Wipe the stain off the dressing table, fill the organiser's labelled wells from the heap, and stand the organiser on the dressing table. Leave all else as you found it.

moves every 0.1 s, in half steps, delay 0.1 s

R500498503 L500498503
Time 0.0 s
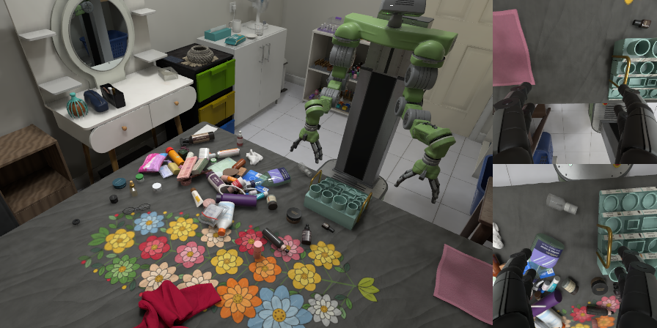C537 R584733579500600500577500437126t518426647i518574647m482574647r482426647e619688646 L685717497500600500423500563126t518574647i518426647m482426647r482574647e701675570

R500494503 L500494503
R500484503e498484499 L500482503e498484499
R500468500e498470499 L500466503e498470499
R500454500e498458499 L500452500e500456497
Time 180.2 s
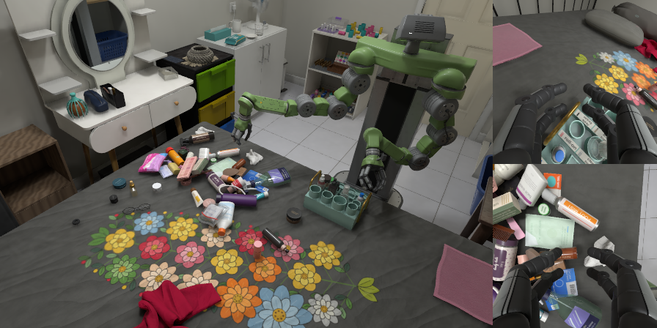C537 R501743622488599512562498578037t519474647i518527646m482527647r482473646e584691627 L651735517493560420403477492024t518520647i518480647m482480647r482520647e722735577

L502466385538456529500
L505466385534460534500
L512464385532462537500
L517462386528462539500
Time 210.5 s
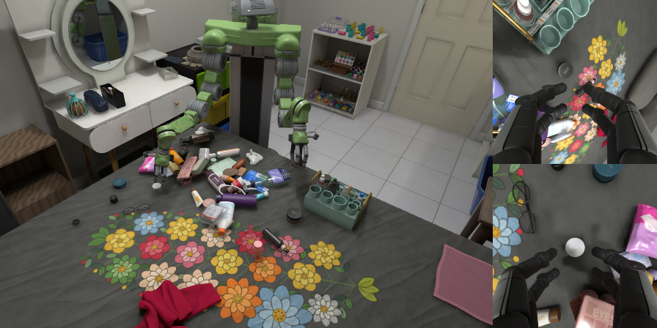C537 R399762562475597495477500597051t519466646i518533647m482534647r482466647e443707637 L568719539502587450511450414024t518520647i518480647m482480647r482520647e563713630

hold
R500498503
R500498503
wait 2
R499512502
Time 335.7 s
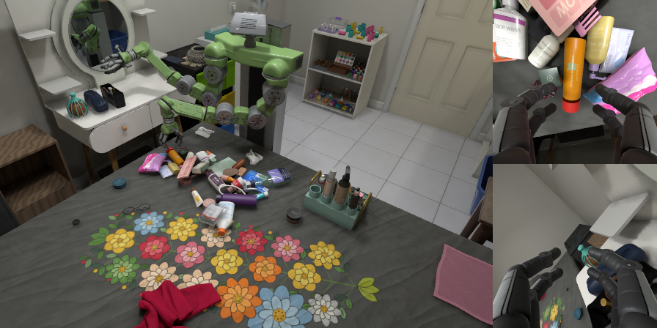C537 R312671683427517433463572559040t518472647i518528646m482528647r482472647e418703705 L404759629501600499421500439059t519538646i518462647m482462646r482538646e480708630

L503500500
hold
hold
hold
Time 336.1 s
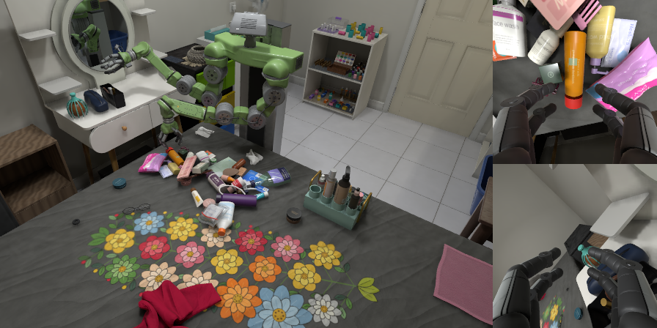C537 R312671683427517433463572559040t518472647i518528646m482528647r482472647e418703705 L403760630500600500420500441059t519538646i518462647m482462646r482538646e480708630

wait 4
L503496500
hold
hold
hold
L495512509t500499500i500501500m500501500r500499500
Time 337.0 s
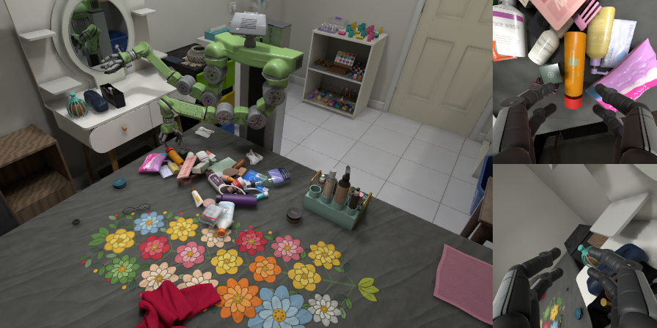C537 R312671683427517433463572559040t518472647i518528646m482528647r482472647e418703705 L403759630500600500420500440059t519538646i518462647m482462646r482538646e480708630

L490528518t500492499i500511499m500511499r500489499
L485548527500502500500t500498500i500502500m500502500r500498500
L481560529t500494499i500509499m500509499r500491499
L488564521t500501501i500498501m500498501r500502501
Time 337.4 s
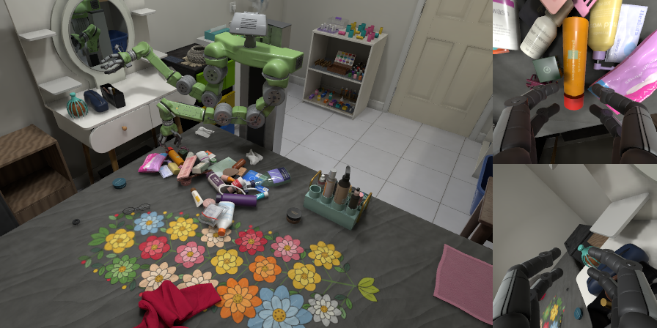C537 R312671683427517433463572559040t518472647i518528646m482528647r482472647e418703705 L401767634501600500419501441050t519533646i518468646m482468646r482533646e478710631

L497558510
L502546501
L503534500t500501500i500498500
L501516498
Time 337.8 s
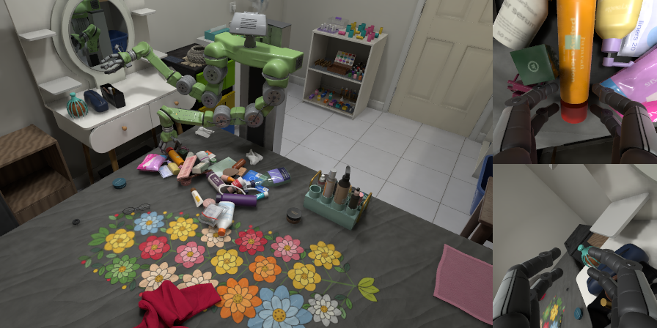C537 R312671683427517433463572559040t518472647i518528646m482528647r482472647e418703705 L400779635500600500419500441051t519533647i518466647m482466647r482534647e477715632

Lt500501500
Lt500502500
L503500500
hold
Lt499502500
Lt500498500i500503500m500503500r500497500
Lt500496500i500505500m500505500r500495500
Lt500496501i500505500m500505500r500495500
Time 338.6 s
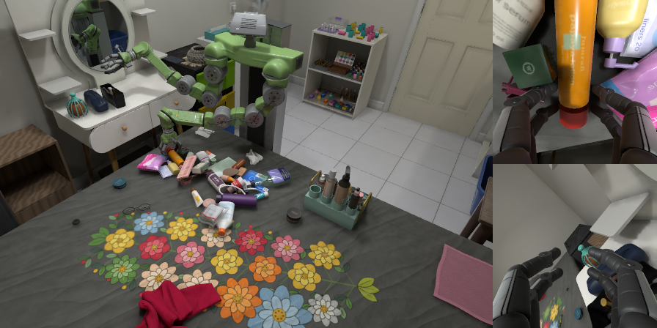C537 R312671683427517433463572559040t518472647i518528646m482528647r482472647e418703705 L400779635500600500419500441051t518533646i518466647m482467647r482533647e477715632

Lt500496501i500506500m500506500r500494500
Lt500495500i500506500m500500499r500498500
Lt500499499i500501499m500502499
Lt500486496i500520494m500521494r500480494
Lt500473490i500537484m500538485r500462484
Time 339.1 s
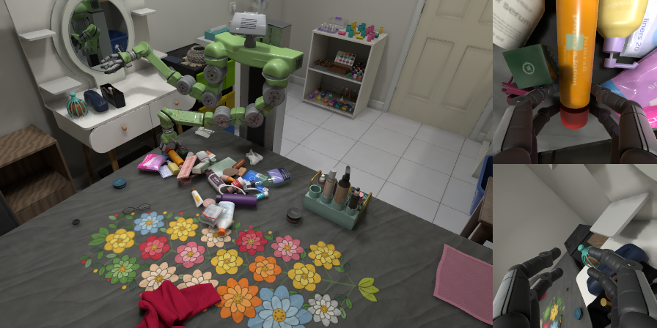C537 R312671683427517433463572559040t518472647i518528646m482528647r482472647e418703705 L399779635500600500419500441042t518528647i518470647m482469647r482530647e477715632

L503494500t500465483i500548474m500548474r500452473
L503478500r500453474
L500458500t500467484m500548475
L496432499499498502500r500454476
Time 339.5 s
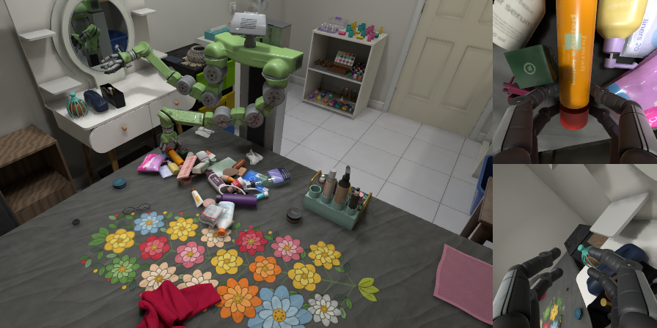C537 R312671683427517433463572559040t518472647i518528646m482528647r482472647e418703705 L400778635500600500419500441036t518525646i518473646m482472646r482527646e477715632

L488414495497494500500t500468485
L478424482493484499500
L472448469490476499500
L476470454489472501500
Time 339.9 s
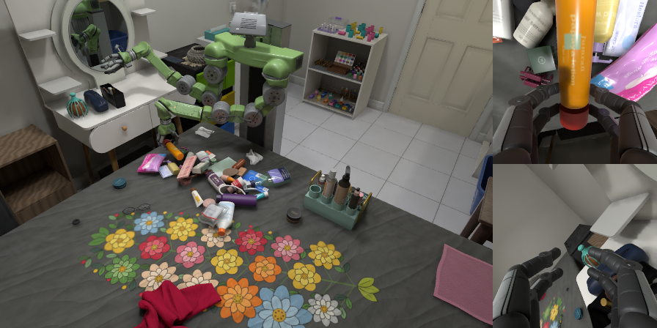C537 R312670683427517433463572559040t518472647i518528646m482528647r482472647e418703705 L397764634499600498422498437036t518525646i518473646m482472646r482526646e474707632

L484476445487472503500
L494480435486468501500
L501480428486466501500
L510484422485464503500
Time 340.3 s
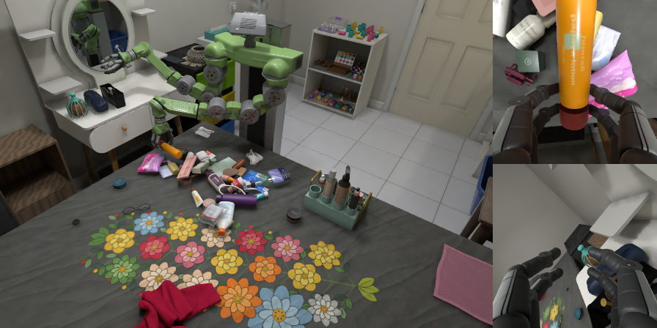C537 R312671683427517433463572559040t518472647i518528646m482528647r482472647e418703705 L392759622500599490438492422036t518525646i518473646m482472646r482526646e470701629

L517486418483462502500
L525486414483462502500
L527484411482462503500
L536488413482462503500
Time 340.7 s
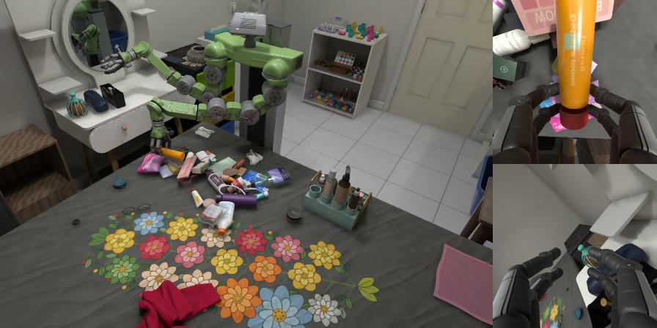C537 R312671683427517433463572559040t518472647i518528646m482528647r482472647e418703705 L395756605502598480461482410036t518525646i518473646m482472646r482526646e471699624

L540488414483460502500
L546488413483460502500
L552486413480460502500
L559488411480460502500
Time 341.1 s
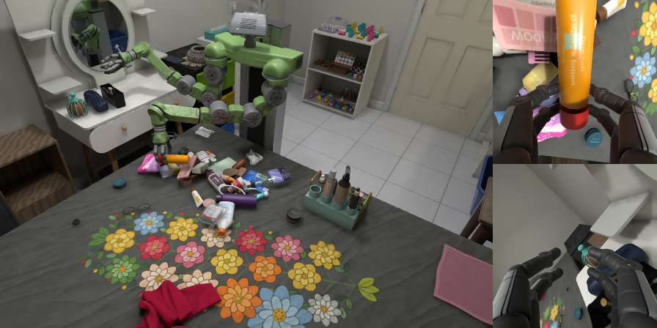C537 R312671683427517433463572559040t518472647i518528646m482528647r482472647e418703705 L404754584508594468491469405036t518525645i518472646m482472646r482526646e475701617

L564486410480458502500
L570486413479458503500
L576486415477458502500
L581486419477458502500
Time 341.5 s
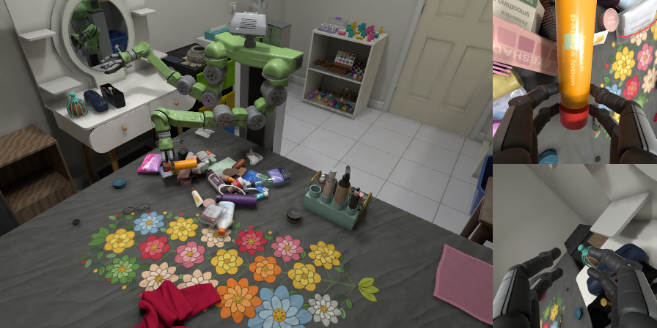C537 R312671683427517433463572559040t518472647i518528646m482528647r482472647e418703705 L417751564517590459521456413036t518525645i518472646m482472646r482526646e482704611

L584484421479458501500
L587484424479458501500
L589484428477458502500
L592484433476460501500
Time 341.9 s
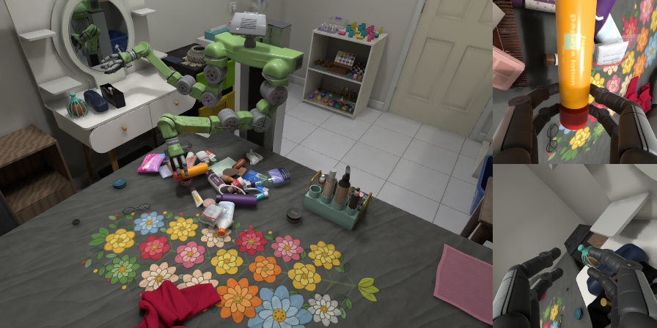C537 R312671683427517433463572559040t518472647i518528646m482528647r482472647e418703705 L433749549527584453543446428036t518524645i518472646m482472646r482526646e487706608

L597484437476460501500
L598482441476460501500
L592484449477464502500
L561488467484476500500
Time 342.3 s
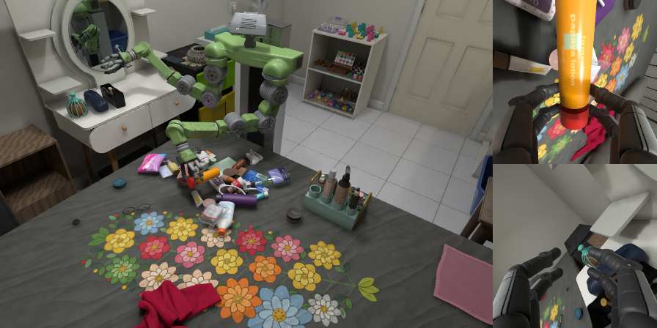C537 R312671683427517433463572559040t518472647i518528646m482528647r482472647e418703705 L452746536540576449562437453036t518524645i518472646m482472646r482526646e495709604

L525494489
hold
hold
L502498501501500498500
